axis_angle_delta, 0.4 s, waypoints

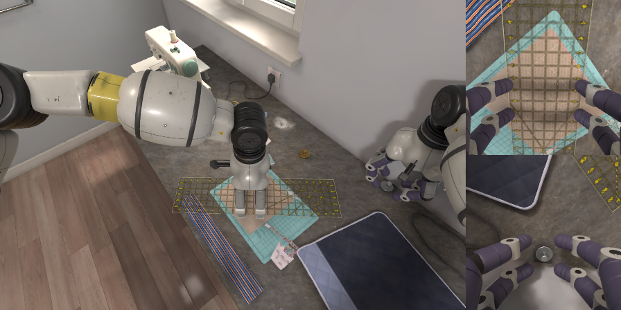R 958 -420 68, 6 -1 -100, 25 97 0, 38, tips 29 -32 235, 29 32 235, -29 32 235, -29 -32 235. L 729 -35 27, 0 0 -100, 89 46 0, 108, tips 29 67 235, 29 -66 235, -29 -66 235, -29 71 235. Camera 410 -223 758, 47 36 -80, 51 -85 -8

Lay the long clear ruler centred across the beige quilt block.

right position: 0.0 0.1 -1.6; gripper: 3.8; thumb: 0.0 0.0 0.0; index: 0.0 0.0 0.0; middle: 0.0 0.0 0.0; ring: 0.0 0.0 0.0
left position: 0.1 0.0 -0.1; rotation: -0.83 0.07 -0.56 0.2; gripper: 9.3; thumb: 0.0 0.2 -0.1; index: 0.0 -0.1 0.0; middle: 0.0 -0.1 0.0; ring: 0.0 -0.4 0.0
